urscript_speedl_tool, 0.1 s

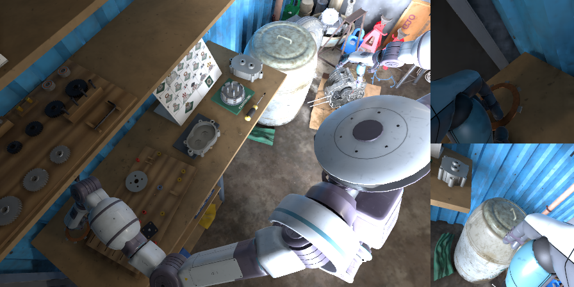R 621 1033 867, 1 100 0, -47 0 88, 119, tips 21 -14 152, 30 130 154, 6 130 155. L -624 1127 180, 0 100 -1, 65 1 76, 6, tips 24 -38 133, 27 -73 136, 9 -56 78. Base. Camera 1185, -5 90 43, 100 5 0

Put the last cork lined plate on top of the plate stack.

speedl(in_tool([0.000, 0.000, 0.000, 0.00, 0.00, 0.00]), a=5) # right
rq_move(0) # right
set_thumb([0.000, 0.000, 0.000]) # right
set_index([0.000, 0.000, 0.000]) # right
set_middle([0.000, 0.000, 0.000]) # right
speedl(in_tool([-0.006, 0.009, -0.020, -0.02, 0.04, 0.00]), a=5) # left
rq_move(254) # left
set_thumb([0.000, 0.000, 0.000]) # left
set_index([0.000, 0.000, 0.000]) # left
set_middle([0.000, 0.000, 0.000]) # left
set_base([0.000, 0.000, 0.00])
